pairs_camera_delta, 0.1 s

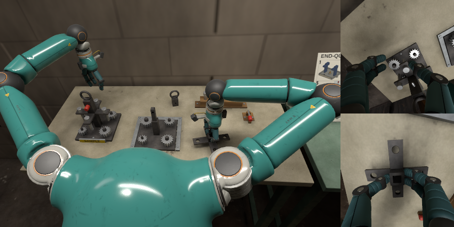R 166 89 856, 7 70 71, -12 -70 70, 24, tips 0 -21 145, 12 20 146, -12 20 146. L -335 -131 967, 7 72 69, 77 40 -49, 48, tips 0 33 145, 12 -32 147, -12 -32 147. Base. Camera 1571, -7 -72 -70

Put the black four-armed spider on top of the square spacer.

R: position x=-9 y=-35 z=-34 rotation rx=+0.1 ry=+0.7 rz=+0.7 grip=-15 thumb thumb_x=+0 thumb_y=+22 thumb_z=-9 index index_x=+0 index_y=-17 index_z=-6 middle middle_x=+0 middle_y=-18 middle_z=-6 | L: position x=-1 y=+0 z=+0 grip=+1 thumb thumb_x=+0 thumb_y=+0 thumb_z=+0 index index_x=+0 index_y=+0 index_z=+0 middle middle_x=+0 middle_y=+0 middle_z=+0
